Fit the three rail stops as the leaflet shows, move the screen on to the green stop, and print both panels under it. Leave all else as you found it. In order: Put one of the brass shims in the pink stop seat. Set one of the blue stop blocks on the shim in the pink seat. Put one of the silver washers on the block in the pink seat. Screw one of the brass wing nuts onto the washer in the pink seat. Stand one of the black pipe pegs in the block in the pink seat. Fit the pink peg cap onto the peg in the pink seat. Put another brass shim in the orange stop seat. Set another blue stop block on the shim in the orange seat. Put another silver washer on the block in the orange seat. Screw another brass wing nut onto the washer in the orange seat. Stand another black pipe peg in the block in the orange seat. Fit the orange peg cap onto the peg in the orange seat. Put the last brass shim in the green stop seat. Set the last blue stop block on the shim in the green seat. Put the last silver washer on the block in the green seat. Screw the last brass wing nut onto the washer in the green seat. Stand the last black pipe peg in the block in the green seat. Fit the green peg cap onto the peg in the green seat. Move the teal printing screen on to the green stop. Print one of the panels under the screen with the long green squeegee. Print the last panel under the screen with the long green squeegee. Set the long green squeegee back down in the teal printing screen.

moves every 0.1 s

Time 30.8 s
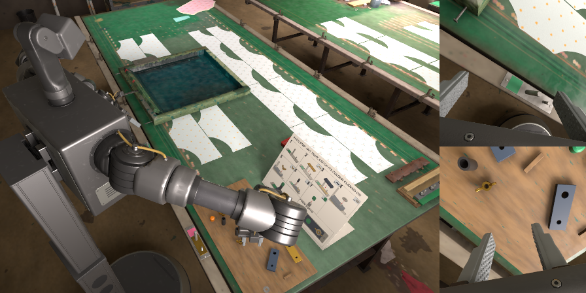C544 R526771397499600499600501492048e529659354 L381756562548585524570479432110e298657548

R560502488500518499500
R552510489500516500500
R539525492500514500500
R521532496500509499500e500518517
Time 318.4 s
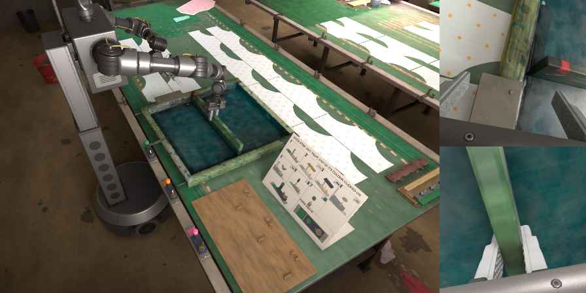C544 R485786605481598490415478451022e469682570 L429765671553585508547479414106e374701724

R533508517504499492500
R532508516505499491500
R532508516506500489500
R531508516506500489500
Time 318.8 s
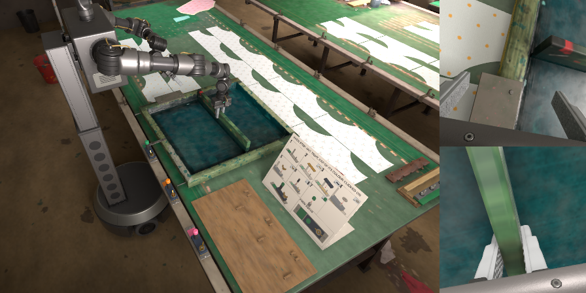C544 R495786610490599494414488450022e466683577 L429765671553585508547479414106e374701724

R531508516506500488500
R530509515506500489500
R531508515506500489500
R532506516506500489500
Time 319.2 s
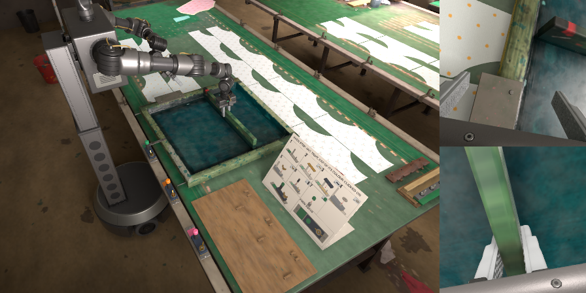C544 R505787615501600501413501450022e464685580 L429765671553585508547479414106e374701724

R531505515506499488500
R529501515508499487500
R528497514509499485500
R525495513510500484500
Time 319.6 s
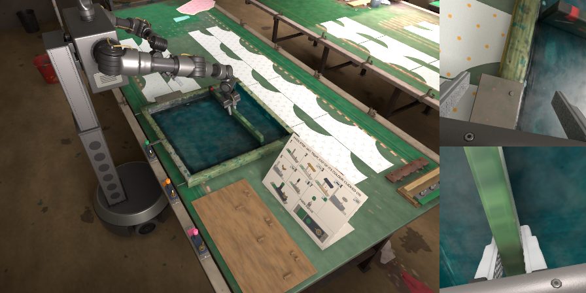C544 R515787620517598509415520450022e465685577 L430766671552585508547479414106e374701724

R517495509508500488500
R512495507506500491500
R508496505504500493500
R505501503503500494500
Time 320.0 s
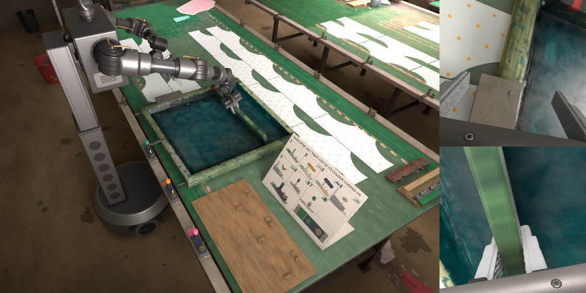C544 R519786623529594517419534453022e468685571 L430765671552585508547479414106e374701724

R502505501503500496500
R500507499
R500506499
R500506499500500500500
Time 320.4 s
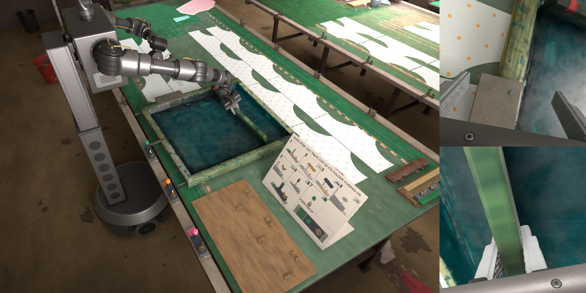C544 R520788623532593519420537453022e468687570 L430765671553585508547479414106e374701724

hold
hold
R500509499499500502500
R498512498499500503500
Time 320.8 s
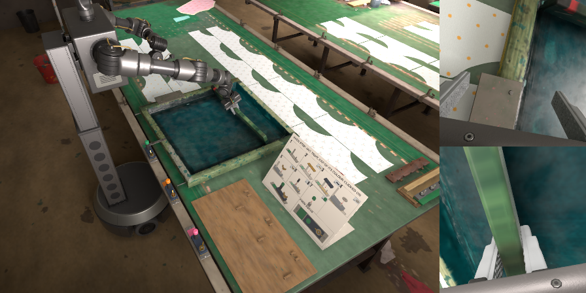C544 R520788623532593519420537453022e468687570 L429765671553585508547479414106e374701724

R493512495498500503500
R486512491498500504500e502499495
R478512487497500506500
R470512483495500508500
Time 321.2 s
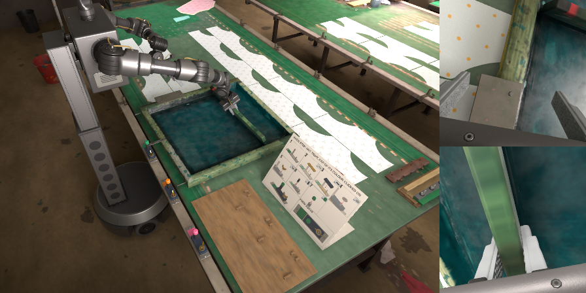C544 R517788621533592519420538454022e469685566 L430766671552585508547479414106e374701724

R467511482
R468511482495499509500
R470511482
R470511482495499509500
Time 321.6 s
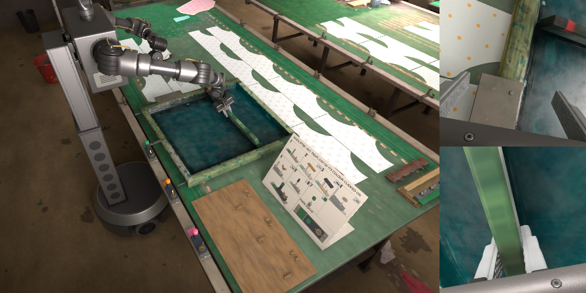C544 R507788617530594517419535453022e472683560 L430765671552585508547479414106e374701724

R469510482
R469510481e502499491
R469510481
R469510481
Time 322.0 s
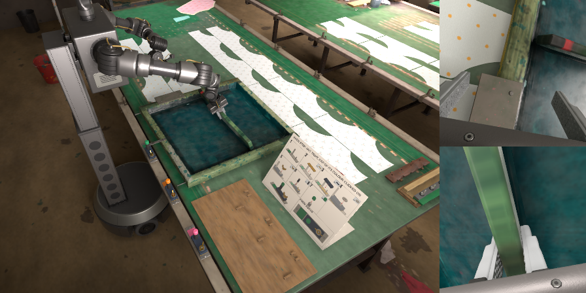C544 R497788611529594516418533453022e473681554 L430765671552585508547479414106e374701724

R469510482496500506500
R470509482
R470509482497499506500
R470509482497498506500
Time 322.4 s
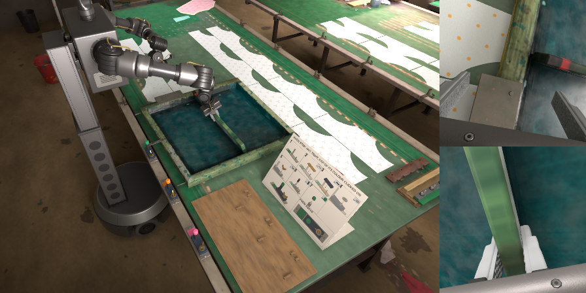C544 R488788606528595515418532453022e474681548 L430765671552585508547479414106e374701724

R470509482497499506500e500503493
R470509482e500502493
R470509482
R469509482497499506500
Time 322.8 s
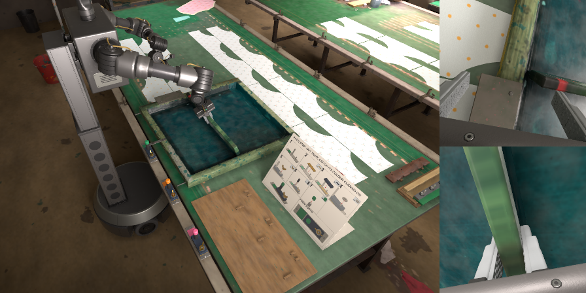C544 R478788601527595515417531453022e474681544 L430765671552585508547479414106e374701724

R469509482
R470509481
R470509482497500506500
R470509482e499504497
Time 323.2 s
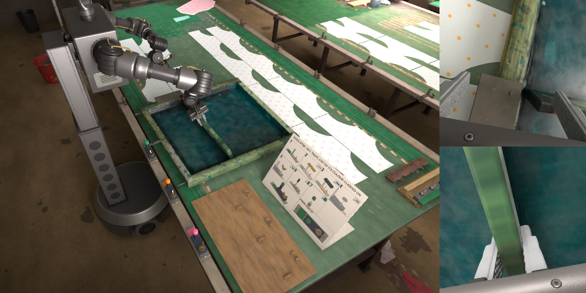C544 R469788596526595515417530453022e474683540 L430765671552585508547479414106e374701724

R470509482e498505499
R470508482497499506500
R470508481
R470508481
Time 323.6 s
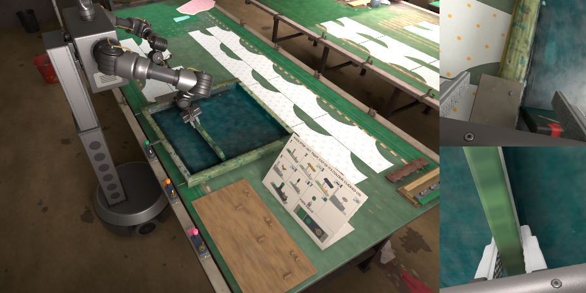C544 R459788591525596514417529452022e473684539 L430765671552585508547479414106e374701724

R470508482
R470508483497500506500
R470508483
R470508482
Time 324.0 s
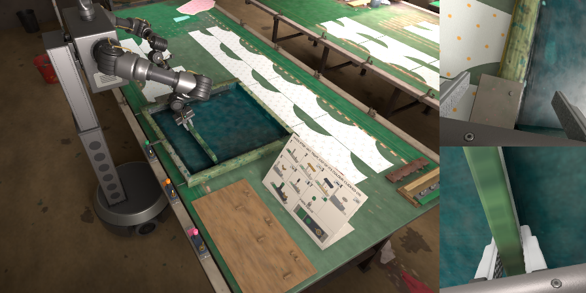C544 R450788586525596514417528452022e472687537 L430765671552585508547479414106e374701724

R470507482497499506500e497507501
R470507482e497508502
R470507483496500506500e495514499
R470507484496500506500e493519494
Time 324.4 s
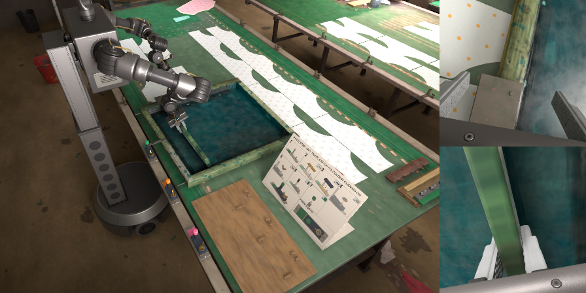C544 R441788581523596513416527452022e471690537 L430765671552585508547479414106e374701724

R470507484496499508500
R471506483495499509500
R471506484495500510500
R471506484494500509500
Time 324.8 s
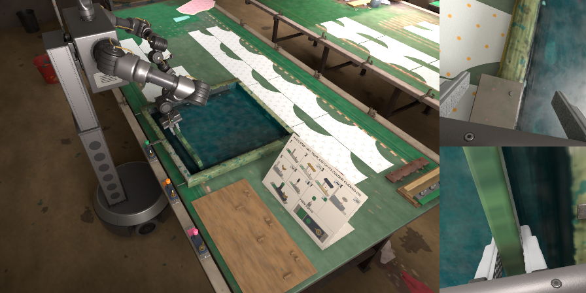C544 R432788577518598510415520451022e469694538 L430765671552585508547479414106e374701724

R473506485494499509500
R475506486494499510500
R478506488493499512500
R482506490493500513500
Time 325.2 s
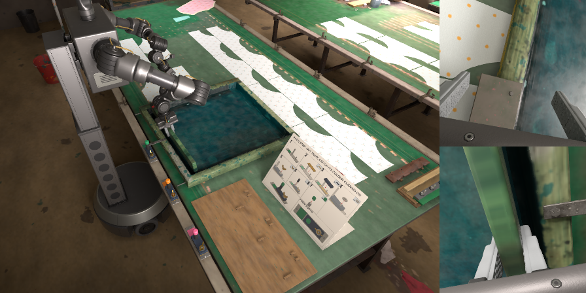C544 R425788573508600505414509450022e469695540 L430765671552585508547479414106e374701724

R485506491492500513500
R488506493493500512500
R491505494495500509500
R493505495
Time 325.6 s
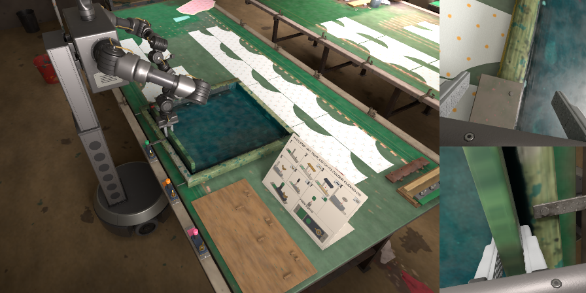C544 R423788573498600499413498450022e470694539 L430766671552585508547479414106e374701724

hold
hold
R497502496500500498500
R501499498503500494500e499502504
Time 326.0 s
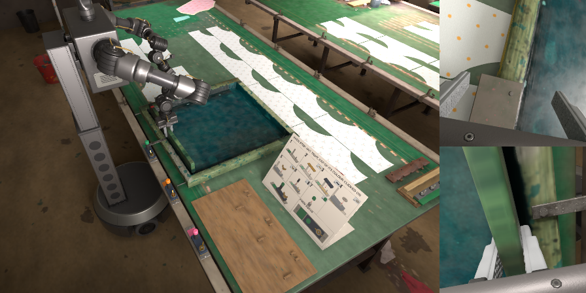C544 R422788572501600501413501450022e470694539 L430765671552585508547479414106e374701724

R503499500
R504500501501500499510
R502500501500499500506
hold
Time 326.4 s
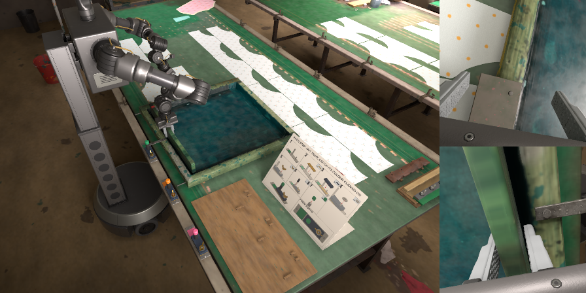C544 R424788572503600502414504450032e470694539 L430765671552585508547479414106e374701724

R500500500500500500500
hold
R499496499
R499491499
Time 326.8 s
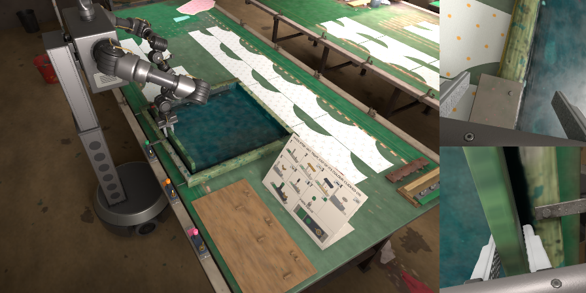C544 R423787572503600502413504450028e470693539 L430765671552585508547479414106e374701724

R500489500
R500489500500500500503
R497493499500500499500
R494497497501500498500
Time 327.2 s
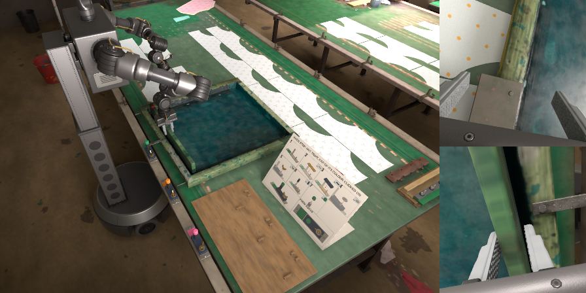C544 R423783572504600502414505450031e471691541 L430765671552585508547479414106e374701724

R493500496501500498500
R494501496501500498507
R495501497501500497500
R496501498502500496500
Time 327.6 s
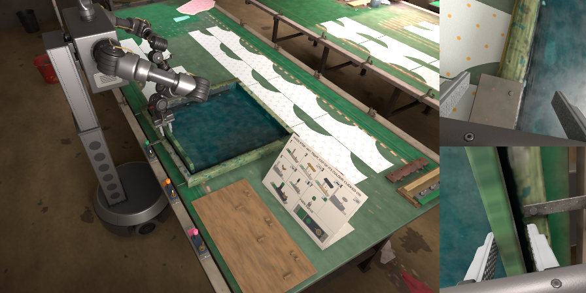C544 R420783571508600504414509450038e470693544 L430765671552585508547479414106e374701724

R497501499502500497500
R498501498502500497500
R498500498
R497501499501500498500
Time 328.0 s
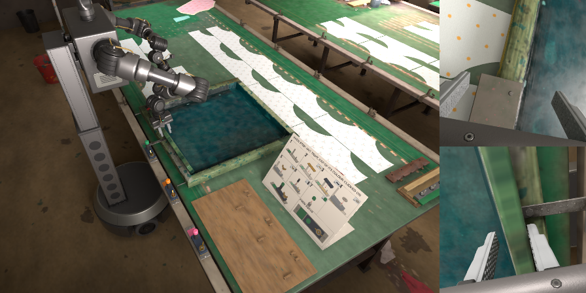C544 R419783570511599507414513451038e469696546 L430765671552585508547479414106e374701724

R498501499
R498501499
R498500499
R497500498500500500514
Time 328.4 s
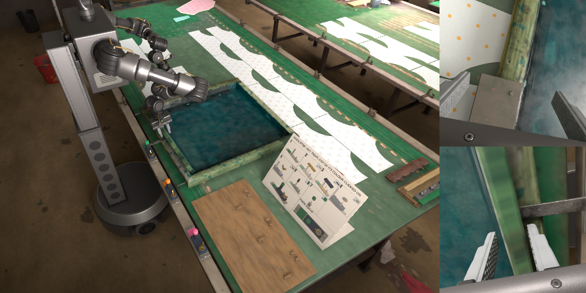C544 R419784570512599507414514451038e468697548 L430765671552585508547479414106e374701724

hold
R499498499500500500534
R500488500499500501500
R502477501498500503500e509472521
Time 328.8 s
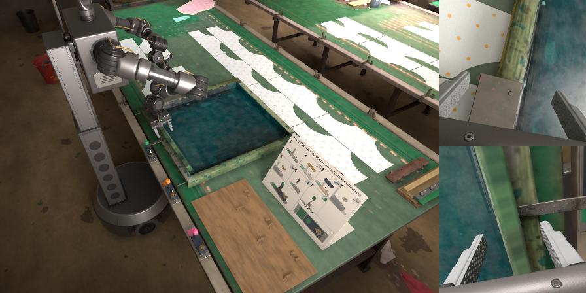C544 R418780569511599507414513450072e468696551 L430765671552585508547479414106e374701724

R506472503495500508500
R509472505492500513500
R512475507490500517500
R514478509490499517500
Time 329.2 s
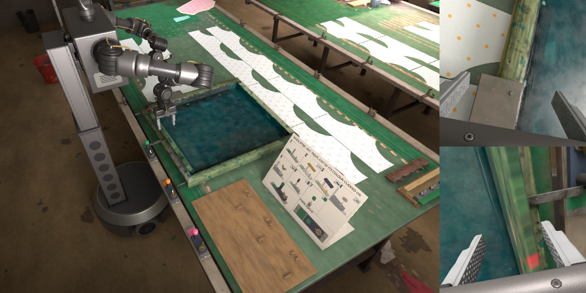C544 R422770571493600495414491450072e475679547 L430765671552585508547479414106e374701724

R515480510492500515500
R513483510494500512500
R508489506496500507500
hold
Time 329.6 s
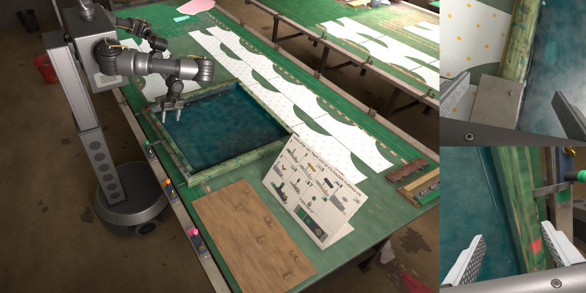C544 R427764575479597488416476451072e477669542 L430765671552585508547479414106e374701724

hold
hold
hold
hold
hold
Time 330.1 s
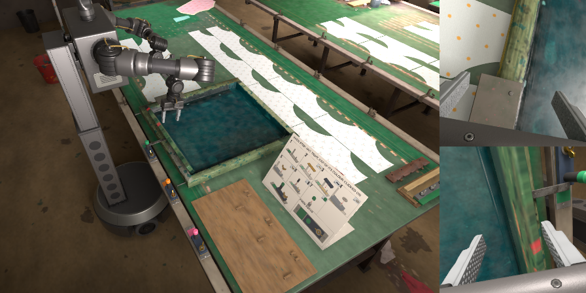C544 R427764574479597488416476451072e477669542 L430765671552585508547479414106e374701724

R500500500
hold
hold
hold
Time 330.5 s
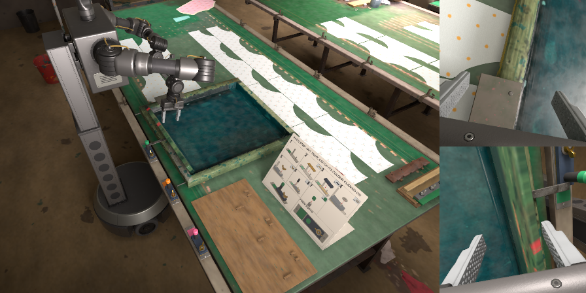C544 R427764574479597488416476451072e477669542 L430765671552585508547479414106e374701724

hold
hold
hold
hold
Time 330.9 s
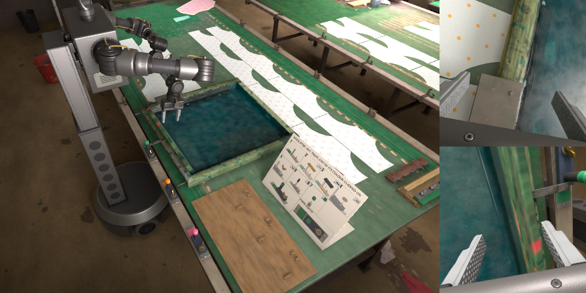C544 R427764574479597488416476451072e477669542 L430765671552585508547479414106e374701724

done
